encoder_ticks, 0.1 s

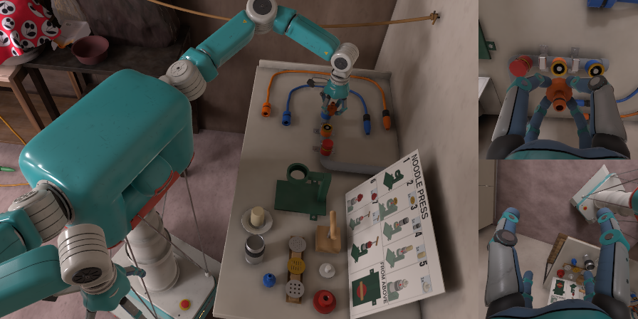R joints 127 92 -90 118 -53 102 142, 327 -329 376, 0 0 -100, 0 100 0, 126, tips 0 -73 123, 72 0 123, 0 72 123, -72 0 123. L joints 104 97 -118 84 -68 73 160, 412 595 169, 0 -1 -100, -95 31 0, 32, tips 0 24 122, 22 0 122, 0 -22 122, -24 0 122. Torso joints 402. Base. Camera 659 -439 1147, -32 54 -78, 85 52 1
3490,3099,1026,3385,1439,3205,3667,126,0,-73,123,72,0,123,0,72,123,-72,0,123,3229,3155,707,3005,1276,2884,3871,32,0,24,122,22,0,122,0,-22,122,-24,0,122,402,0,0,2048

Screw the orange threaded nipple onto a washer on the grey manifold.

3490,3099,1026,3386,1440,3205,3667,126,0,-73,123,72,0,123,0,72,123,-72,0,123,3224,3151,705,3002,1276,2878,3884,17,0,10,116,3,2,113,-2,-3,113,-4,2,112,402,0,0,2048
